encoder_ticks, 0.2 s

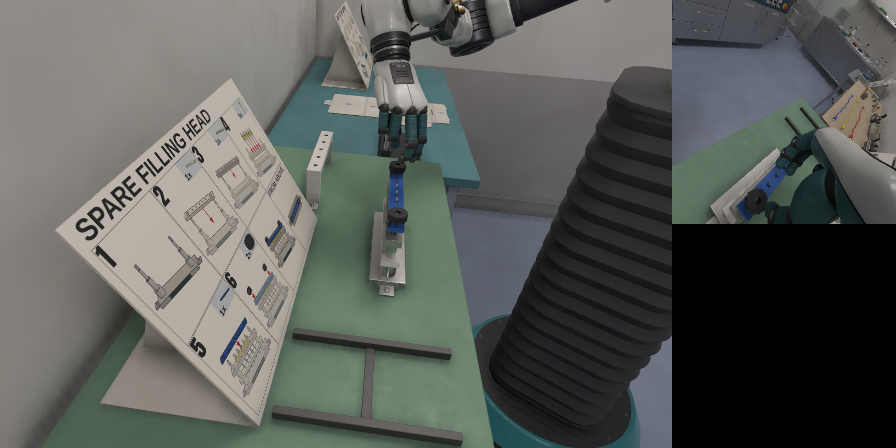R joints 13 58 101 85 -80 -39, 440 -404 175, -1 0 -100, 62 78 0, 39, tips 15 20 124, 24 74 125, 6 73 125, -9 40 66, -22 39 59. Torso joints 436. Base. Camera 1023 -122 470, -66 -46 -59, -60 79 6
2193,2710,3201,3012,1137,1600,39,15,20,124,24,74,125,6,73,125,-9,40,66,-22,39,59,436,0,0,2048

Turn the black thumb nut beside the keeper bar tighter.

2217,2713,3161,3071,1070,1475,38,14,20,124,24,74,124,6,73,125,-9,40,65,-21,39,59,436,0,0,2048
